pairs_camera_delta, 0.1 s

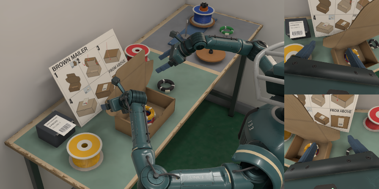R 83 -141 1613, -75 42 51, 17 -63 76, 95. L -105 31 1398, -40 7 91, 86 -32 40, 95. Base. Camera 1121, 1 -77 -63

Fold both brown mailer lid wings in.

R: position x=+0 y=-2 z=+2 rotation rx=+0.1 ry=-0.8 rz=+0.2 | L: position x=+0 y=+0 z=+0
